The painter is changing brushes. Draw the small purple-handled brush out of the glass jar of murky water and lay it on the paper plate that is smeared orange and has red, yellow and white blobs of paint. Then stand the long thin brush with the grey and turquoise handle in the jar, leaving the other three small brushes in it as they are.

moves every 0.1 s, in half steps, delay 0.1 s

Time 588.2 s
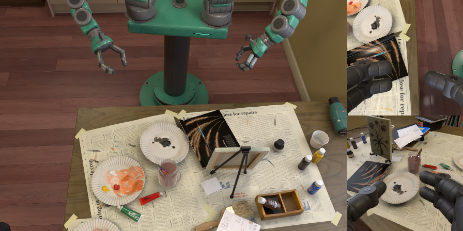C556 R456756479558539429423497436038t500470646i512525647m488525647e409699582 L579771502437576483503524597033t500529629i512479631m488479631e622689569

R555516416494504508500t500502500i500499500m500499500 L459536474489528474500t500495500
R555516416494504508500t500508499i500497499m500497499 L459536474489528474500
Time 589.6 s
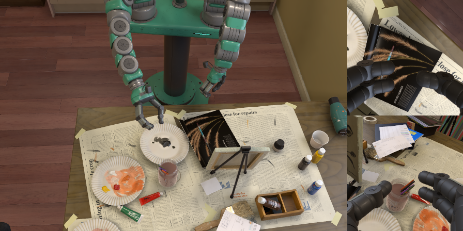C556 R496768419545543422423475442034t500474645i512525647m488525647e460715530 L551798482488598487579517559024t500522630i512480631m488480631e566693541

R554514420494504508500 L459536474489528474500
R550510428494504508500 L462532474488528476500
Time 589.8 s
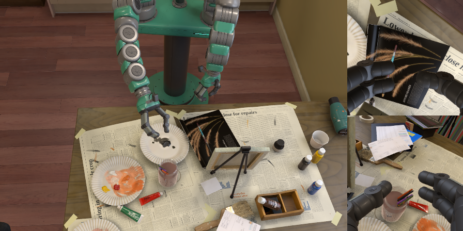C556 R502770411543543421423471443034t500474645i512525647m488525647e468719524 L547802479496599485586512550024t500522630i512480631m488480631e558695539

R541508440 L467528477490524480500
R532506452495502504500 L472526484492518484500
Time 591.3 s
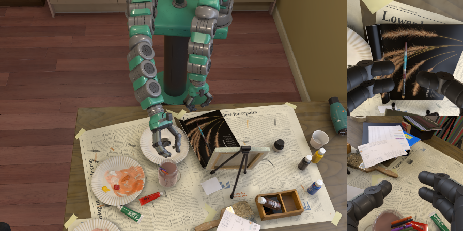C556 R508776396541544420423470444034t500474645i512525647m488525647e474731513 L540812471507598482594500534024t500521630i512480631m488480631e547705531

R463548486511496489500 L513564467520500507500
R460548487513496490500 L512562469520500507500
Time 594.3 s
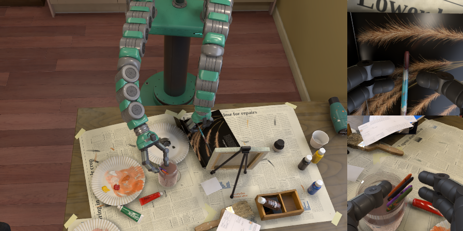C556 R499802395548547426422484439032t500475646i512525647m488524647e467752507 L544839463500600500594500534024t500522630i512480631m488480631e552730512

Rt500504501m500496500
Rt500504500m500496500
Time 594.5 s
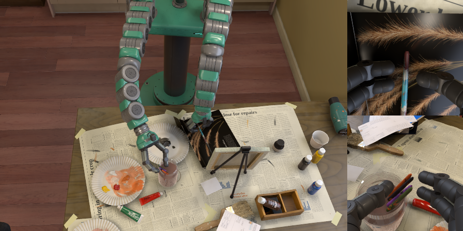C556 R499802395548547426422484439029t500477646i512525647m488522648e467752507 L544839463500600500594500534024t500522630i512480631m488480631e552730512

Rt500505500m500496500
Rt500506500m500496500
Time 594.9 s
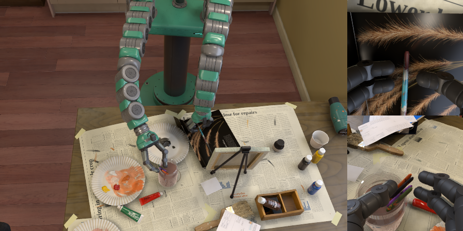C556 R499802395548547426422484439021t500483647i512525647m488517648e467752507 L544839463500600500594500534024t500522630i512480631m488480631e552730512

Rt500507498m500495499
Rt500507498m500495499 Li500499500
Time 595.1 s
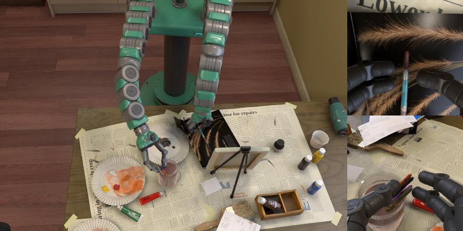C556 R499802395548547426422484439016t500487646i512525647m488515647e467752507 L544839463500600500594500534024t500522630i512480631m488480631e552730512

Rm500495499
Rm500495499 Lt500497500i500502500m500503500
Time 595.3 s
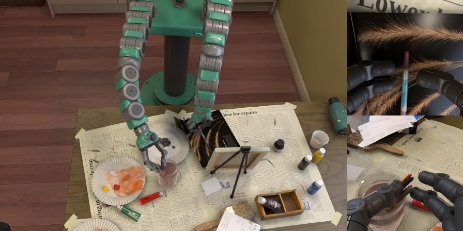C556 R499802395548547426422484439010t500491645i512525647m488512647e467752507 L544839463500600500594500534024t500522630i512480630m488480631e552730512

Rm500495499 Lt500495500i500505500m500505500
Rm500496499 Lt500495500
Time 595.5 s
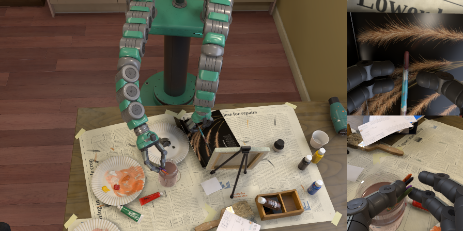C556 R499802395548547426422484439008t500492645i512525647m488509646e467752507 L544839463500600500594500534022t500520630i512481630m488481630e552730512

Rm500495499 Lt500496500i500505500m500505500
Rm500495498 Lt500497500i500505500m500505500
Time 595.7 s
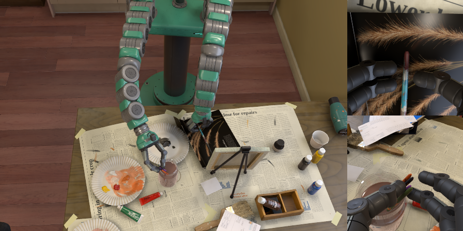C556 R499802395548547426422484439007t500492645i512525647m488508646e467752507 L544839463500600500594500534015t500517630i512484630m488484630e552730512

Rt500501500m500494498 Lt500497500i500505500m500505500
Rm500494497 Lt500497500i500505500m500505500
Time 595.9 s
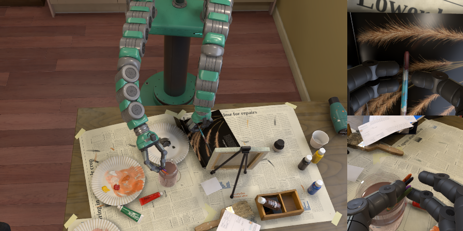C556 R499802395548547426422484439007t500492645i512525647m488507646e467752507 L544839463500600500594500534011t500515630i512487630m488487630e552730512

Rt500502500m500494497 Lt500496500i500505500m500505500
Lt500496500i500505501m500505501
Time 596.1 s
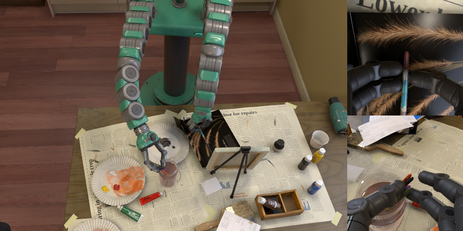C556 R499802395548547426422484439007t500491645i512525647m488506645e467752507 L544839463500600500594500534006t500513630i512490630m488490630e552730512

Lt500496499i500505500m500505500
Lt500500499i500500499m500500499
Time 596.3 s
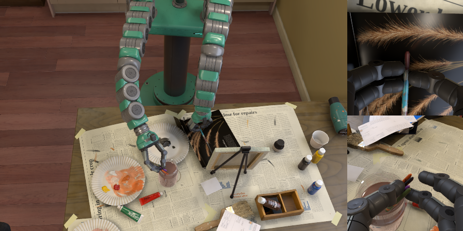C556 R499802395548547426422484439007t500491646i512525647m488506645e467752507 L544839463500600500594500534002t500511630i512492631m488492631e552730512

Lt500498498i500501498m500501498
hold
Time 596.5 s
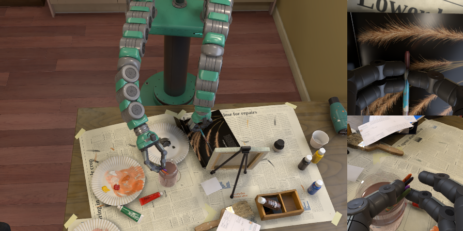C556 R499802395548547426422484439007t500491646i512525647m488506645e467752507 L544839463500600500594500534002t500512630i512492630m488492631e552730512

R500498500 L500500500t500497498i500502499m500502499
R498494499 L500496500
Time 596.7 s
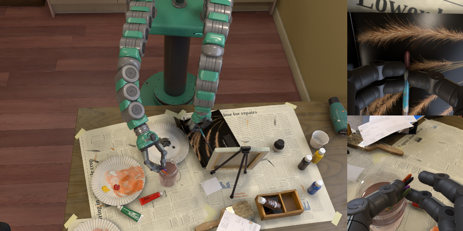C556 R499802395548547426422484439007t500491646i512525647m488506645e467752507 L544840463500600500594500534002t500511629i512492630m488492630e552730512

R498486499 L500494500
R497478498 L500490500m500503499
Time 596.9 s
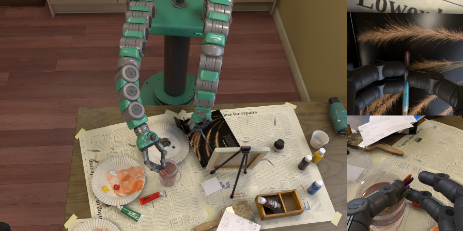C556 R499801395548547426422484439007t500491646i512525647m488506645e467751507 L544839463500600500594500534001t500511629i512493630m488493630e552730512

R494466498498502499500 L499484502t500497499i500502500
R490456500497502498500 L499474502t500496498i500503499
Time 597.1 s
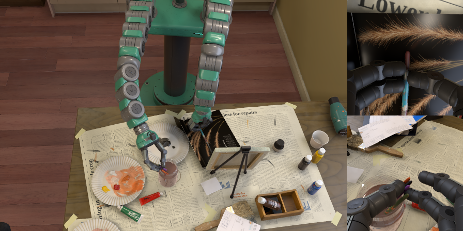C556 R499799394548547426422484439007t500491646i512525647m488506645e466749507 L544838463500600500594500534001t500511629i512493630m488493630e552728513

R486442502494504495500 L499464502500500503500t500495498m500504499
R482428504492506494500 L497454500500498503500i500503498m500504498
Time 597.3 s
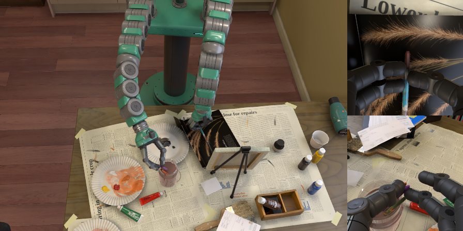C556 R498794395548546425421484440007t500491646i512525647m488506645e465745509 L544835464500600500594500534001t500511629i512493630m488493630e553726514

R478416506492506491500 L496442502501492506500
R475416506490506490500 L494432501501488508500t500495497i500504498
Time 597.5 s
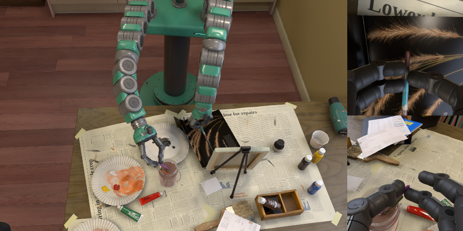C556 R496786395547542422420484443007t500491646i512525647m488506645e464740511 L543830464499600500594501535001t500511630i512493630m488493631e553722515

R477418507489508489500 L494424501500486513500
R481420508489508489500 L492422497500486513500
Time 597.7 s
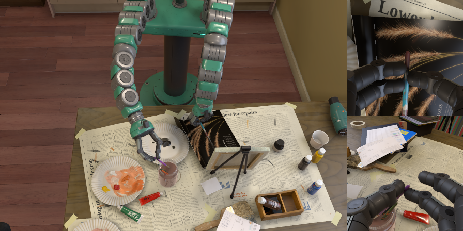C556 R493777395547537420418485445007t500491646i512525647m488506645e463735514 L543823464495600500592505539001t500511630i512493630m488493630e556717517

R480432507490506493500 L494430495500486513500
R484446505492504494500 L495444496501486511500
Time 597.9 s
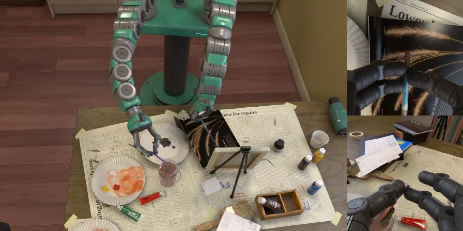C556 R491769396546532417416487448007t500491646i512525647m488506645e461732516 L542814464490600499589509544001t500511630i512493630m488493630e558713519

R488460503495504496500 L496462499501490508500
R493474502497502498500 L497476498501494506500
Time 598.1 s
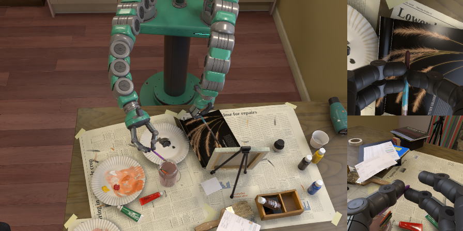C556 R489764397545529416415487449007t500491646i512525647m488506645e461729517 L541809463487599499587512548001t500511630i512493630m488493630e560710520

L498490499
hold
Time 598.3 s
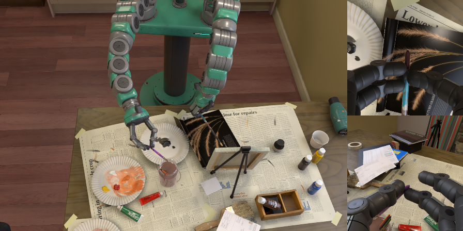C556 R489762397545528415414487450007t500491646i512525647m488506645e460729518 L541807463485599499586514550001t500511630i512493630m488493630e561710520

hold
L500500500
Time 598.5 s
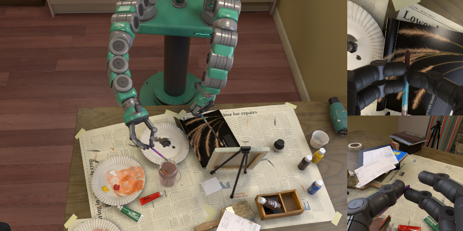C556 R489762397545528415414487450007t500491646i512525647m488506645e460729518 L541807463485599499586514550001t500511630i512493630m488493630e560710520

R498500499
R488500499502502497500 L500496497500496503500
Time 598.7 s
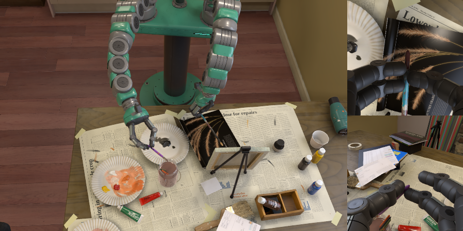C556 R489762397545528415414487450007t500491646i512525647m488506645e460729518 L541807463485599499586514550001t500511630i512493630m488493630e560710520

R474500495504504495500 L498490496501494506500
R450500489507508490500 L496482492500488510500
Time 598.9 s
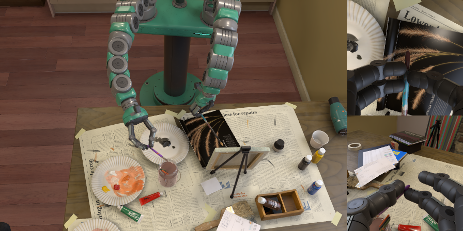C556 R486762396544529415413489451007t500491646i512525647m488506645e459729518 L541806463483599499584515552001t500511630i512493630m488493630e561710520

R431504488510512487500 L494476488499482514500
R411508485512514484500 L495468484500476520500
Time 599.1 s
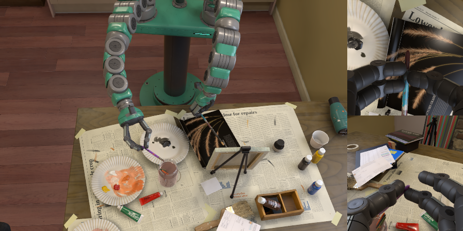C556 R479763395542530414411495454007t500491646i512525647m488506645e456729517 L540804461479598497580519557001t500511630i512493630m488493630e563709520

R404516484515516481500 L495460481500474523500
R407534487516516482500 L493458480499472524500
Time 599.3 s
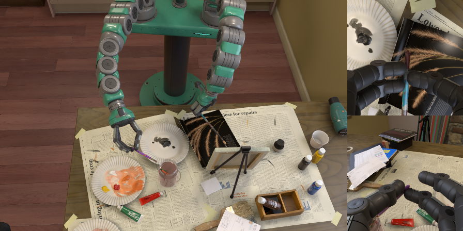C556 R470764393539531414409502459007t500491646i512525647m488506645e450731515 L539800460471596495573525564001t500511630i512493630m488493630e567708521

R417556490514514485500 L493456477499472524500
R430578492510512487500 L491458478501472526500
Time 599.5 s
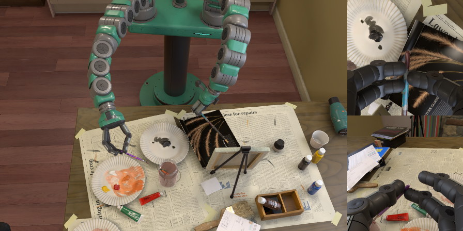C556 R461769392537534413407510464007t500491646i512525647m488506645e446734514 L538795457464593492564531570001t500511630i512493630m488493630e570708522

R438592495509512489500 L491458478501472526500
R441594498509510489500 L491458478499472524500
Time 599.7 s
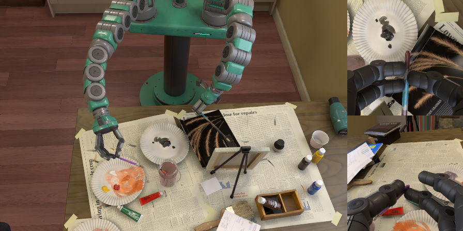C556 R454778392535535413406515468007t500491646i512525647m488506645e443741513 L537791455457589488553536576001t500511630i512493630m488493630e574707523

R441598498510510490500 L491458478499470524500
R443598499510512490500 L491458478499470524500
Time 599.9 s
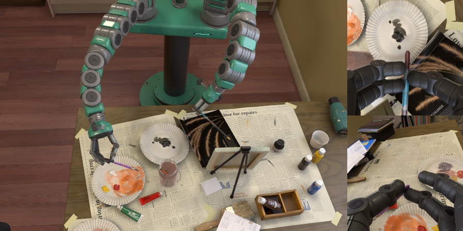C556 R448789392533537413406519472007t500491646i512525647m488506645e440748512 L536787453451585483542540581001t500511630i512493630m488493630e576706524

R447594500511512489500 L491460478501472526500
R453590502514514485500 L491462478501472526500
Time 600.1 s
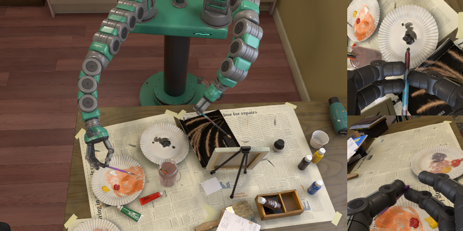C556 R443798392531539413406524477007t500491646i512525647m488506645e438754511 L535782450446581478530543585001t500511630i512493630m488493630e579706526

R460580502515518484500 L487462477499472524500
R472562504516520482500 L485462473499472524500
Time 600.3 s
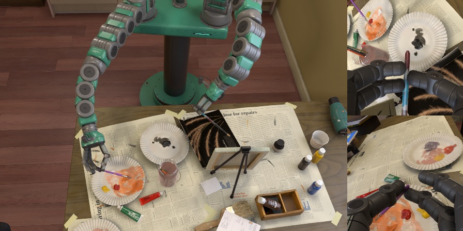C556 R438806392529542414406531484007t500491646i512525647m488506645e436759510 L534778448441576472517545587001t500511630i512493630m488493630e581705527

R477554507517522481500 L482464468499472524500
R483544512520524477500 L477468465499472524500
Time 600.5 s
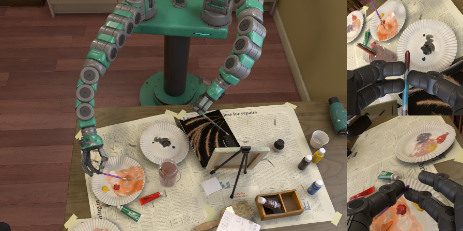C556 R435812393525545414408538493007t500491646i512525647m488506645e435760510 L532774444438571466505546589001t500511630i512493630m488493630e582706528

R489536511520524477500 L475468461499470524500
R485526513520526480500 L475470461499470524500
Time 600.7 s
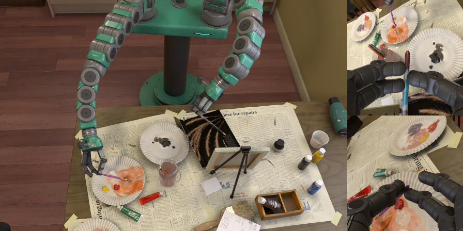C556 R434817394521549416411546504007t500491646i512525647m488506645e434759510 L530771440436565460491546588001t500511630i512493630m488493630e581706528

R489524514521526479500 L472470461499472524500
R492522517521524479500 L473470459499472524500
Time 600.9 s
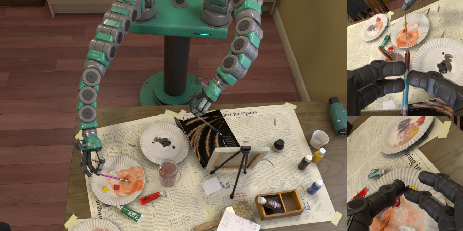C556 R433819395518554417416551515007t500491646i512525647m488506645e434757509 L527768436435560453479545587001t500511630i512493630m488493630e580707528

R491524518520526480500 L470470460499470524500
R494524521520526480500 L473470459499470524500
